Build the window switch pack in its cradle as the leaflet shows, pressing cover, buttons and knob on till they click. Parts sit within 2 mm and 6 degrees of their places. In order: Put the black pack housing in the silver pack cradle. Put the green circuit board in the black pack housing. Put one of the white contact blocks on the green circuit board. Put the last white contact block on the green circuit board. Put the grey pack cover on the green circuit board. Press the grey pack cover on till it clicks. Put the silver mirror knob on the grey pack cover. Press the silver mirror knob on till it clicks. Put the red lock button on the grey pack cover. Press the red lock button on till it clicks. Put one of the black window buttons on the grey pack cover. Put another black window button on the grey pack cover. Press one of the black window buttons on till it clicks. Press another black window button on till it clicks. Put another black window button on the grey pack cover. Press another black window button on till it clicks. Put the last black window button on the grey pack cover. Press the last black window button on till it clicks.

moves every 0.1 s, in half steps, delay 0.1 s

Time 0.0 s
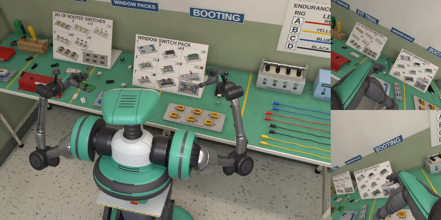C549 R529762523422547541546499589096t515488623i521606624m504606625r487607622l472604602e564815440 L390767528583552519525495403096t515512623i521394624m504394625r487393622l472396602e338814453

hold
Lm500502500
Li498500500m500519499r500511501l500502501
Li496500500m500544485r500542494l502524507
Li495500500m502555462r502563467l506554496
Lm502541456r503551448l507561468
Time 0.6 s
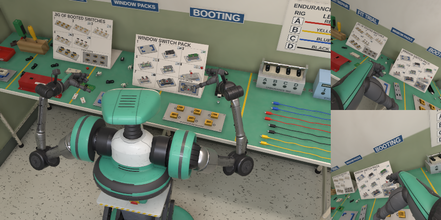C549 R529762523422547541546499589096t515488623i521606624m504606625r487607622l472604602e564815440 L390767528583552519525495403081t515512623i517394624m504439609r488437614l474423609e338814453

Li498500500m502518469l505539455
Ll501511465
Lm500501494l500499484
Li500501500m500500495r500499495l500499494
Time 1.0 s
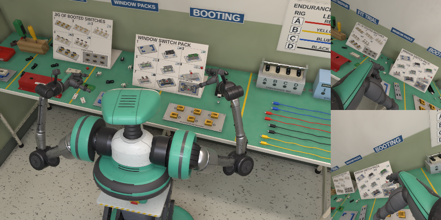C549 R529762523422547541546499589096t515488623i521606624m504606625r487607622l472604602e564815440 L390767528583552519525495403072t515512623i516395624m506457578r490460571l478461563e338814453

L503512515500494500500t500494501i500506501l501500497
L505534541499486502500t500489501i500509501
L509552564501476503500t500488501i500509501r500500499
L512562576501468503500t500494500i500507500
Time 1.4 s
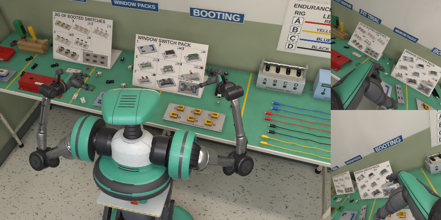C549 R529762523422547541546499589096t515488623i521606624m504606625r487607622l472604602e564815440 L391773536581552527534495406057t515502624i516404625m506456574r490459566l479461560e338815452

L513566577501462503500i500502500
L513562575502460505500t500490501i500511501m500500499r500500499l500500499
L513558570502460505500t500498500i500502500m501500500
L515556567500460504500m500500501
